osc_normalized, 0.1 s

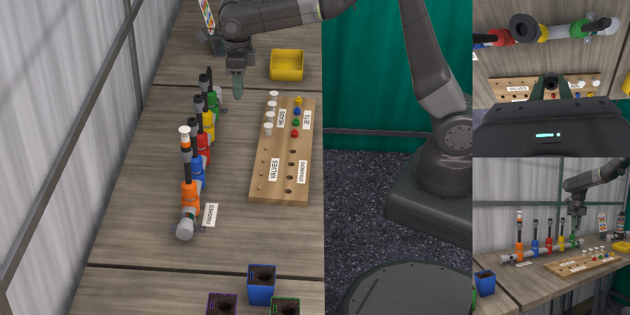R 575 175 156, -1 0 -100, 45 -89 0, 26. Base. Camera -189 1369 1063, 43 -66 -62, -84 -53 -1

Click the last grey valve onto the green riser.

[0.114, -0.034, 0.079, 0.000, 0.000, 0.000, 0.71, 0.000, 0.000, 0.000]
